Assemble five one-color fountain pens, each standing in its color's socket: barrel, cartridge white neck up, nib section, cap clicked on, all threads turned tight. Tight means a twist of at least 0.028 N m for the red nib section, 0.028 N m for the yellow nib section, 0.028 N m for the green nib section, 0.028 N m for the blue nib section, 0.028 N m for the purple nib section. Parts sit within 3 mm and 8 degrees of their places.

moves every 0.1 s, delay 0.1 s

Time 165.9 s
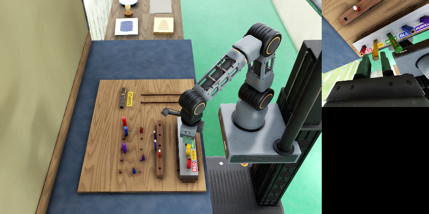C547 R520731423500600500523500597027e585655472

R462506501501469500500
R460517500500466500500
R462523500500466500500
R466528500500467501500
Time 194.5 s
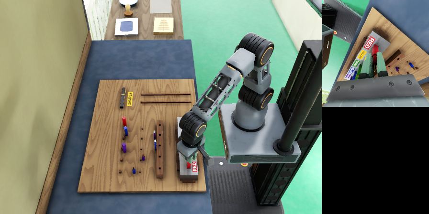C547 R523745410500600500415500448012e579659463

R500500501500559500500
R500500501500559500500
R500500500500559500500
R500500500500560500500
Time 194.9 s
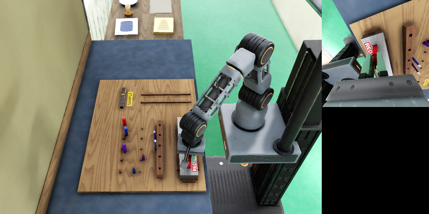C547 R523745410500600500406500533012e579659463

R500500500500560500500
R500500500500559500500
R500500500500559500500
R500500500500559500500
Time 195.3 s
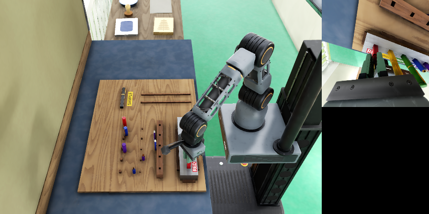C547 R523745410500600500467500594012e579659463

R500500501500560500500
R500500501500560500500
R500500500500559500500
R500500500500559500500
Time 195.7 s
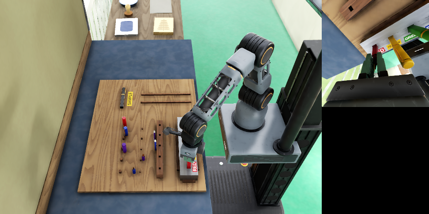C547 R523745410500600500553500585012e579659462

R500500500500560500500
R500500501500560500500
R500500500500555500510
R500500500500534500507
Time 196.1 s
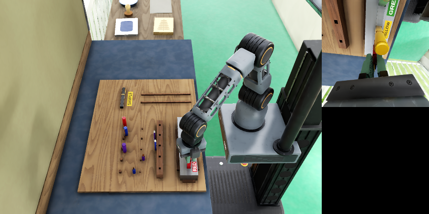C547 R523745410500600500599500512012e579659462

R500500500500512500500
hold
hold
hold
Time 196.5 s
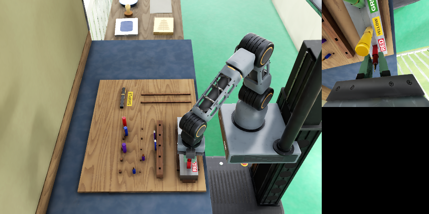C547 R523745410500600500600500491019e579659462

R500500500500496500500
R500500500500475500500
R500500500500453500500
R500500500500443500500
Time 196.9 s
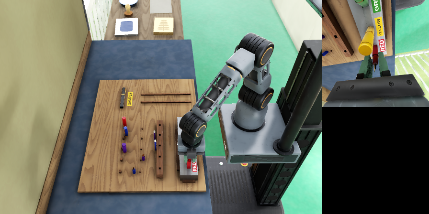C547 R523746410500600500599500517019e579659462

R500500501500441500500
R500500501500440500500
R500500500500440500500
R500500500500441500500
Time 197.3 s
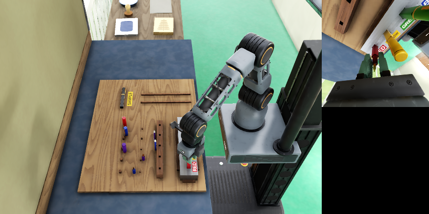C547 R523746410500600500548500588019e579659463

R500500500500441500500
R500500500500441500500
R500499500500441500500
R500499500500440500500
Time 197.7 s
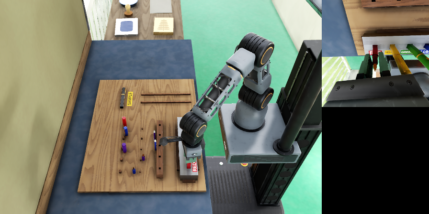C547 R523746410500600500462500593019e579659463

R500500500500440500500
R499500500500441500500
R500500500501441500500
R500500500500441500500
